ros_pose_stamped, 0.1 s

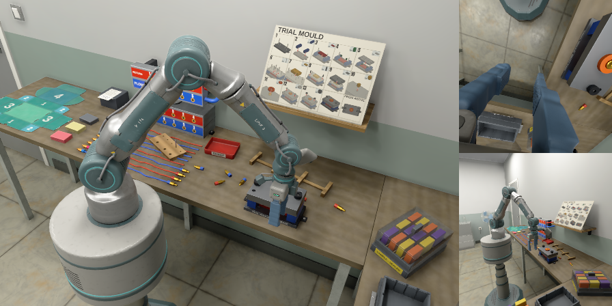R 384 -399 189, 1 -2 -100, 97 26 0, 45. Camera -377 -811 1059, 62 51 -60, 65 -76 2
pose: {position: {x: 0.3844, y: -0.3992, z: 0.1893}, orientation: {x: 0.610, y: 0.792, z: -0.005, w: 0.009}}
gripper: {position: 0.0455}

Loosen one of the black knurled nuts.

pose: {position: {x: 0.4246, y: -0.3969, z: 0.1867}, orientation: {x: 0.744, y: 0.668, z: -0.005, w: 0.016}}
